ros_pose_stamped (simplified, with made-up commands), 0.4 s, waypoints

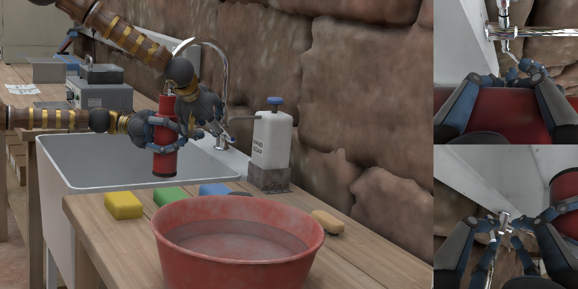R 904 86 951, 56 48 -67, -32 88 36, 41, tips 0 -30 179, 31 0 179, 0 31 179, -30 0 179. L 839 115 918, 76 -64 -5, 49 52 70, 17, tips 0 18 172, 18 1 171, -2 -18 171, -17 0 172. Camera 117 -1609 1387, 42 87 -25, 91 -42 7
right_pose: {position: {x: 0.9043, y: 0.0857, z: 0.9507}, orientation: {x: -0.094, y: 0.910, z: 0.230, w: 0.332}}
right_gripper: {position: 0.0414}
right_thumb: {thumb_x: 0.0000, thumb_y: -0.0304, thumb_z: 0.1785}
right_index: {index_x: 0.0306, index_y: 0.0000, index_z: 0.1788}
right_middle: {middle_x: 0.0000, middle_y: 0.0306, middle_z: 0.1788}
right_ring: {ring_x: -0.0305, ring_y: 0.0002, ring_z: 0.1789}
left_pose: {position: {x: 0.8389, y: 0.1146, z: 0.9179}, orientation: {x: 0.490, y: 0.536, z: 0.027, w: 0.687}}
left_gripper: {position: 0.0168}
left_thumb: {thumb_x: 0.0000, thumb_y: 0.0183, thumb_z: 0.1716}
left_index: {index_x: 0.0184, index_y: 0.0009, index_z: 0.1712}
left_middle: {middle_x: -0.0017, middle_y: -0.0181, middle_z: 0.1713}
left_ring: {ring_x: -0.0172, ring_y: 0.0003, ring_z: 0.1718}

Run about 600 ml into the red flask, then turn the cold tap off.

right_pose: {position: {x: 0.9050, y: 0.0775, z: 0.9477}, orientation: {x: -0.085, y: 0.912, z: 0.228, w: 0.331}}
right_gripper: {position: 0.0417}
right_thumb: {thumb_x: 0.0000, thumb_y: -0.0305, thumb_z: 0.1790}
right_index: {index_x: 0.0310, index_y: 0.0000, index_z: 0.1791}
right_middle: {middle_x: 0.0000, middle_y: 0.0310, middle_z: 0.1791}
right_ring: {ring_x: -0.0264, ring_y: -0.0168, ring_z: 0.1759}
left_pose: {position: {x: 0.8393, y: 0.1144, z: 0.9182}, orientation: {x: 0.492, y: 0.538, z: 0.027, w: 0.684}}
left_gripper: {position: 0.0018}
left_thumb: {thumb_x: -0.0020, thumb_y: 0.0061, thumb_z: 0.1653}
left_index: {index_x: 0.0052, index_y: -0.0109, index_z: 0.1651}
left_middle: {middle_x: 0.0153, middle_y: -0.0031, middle_z: 0.1633}
left_ring: {ring_x: -0.0069, ring_y: 0.0143, ring_z: 0.1665}
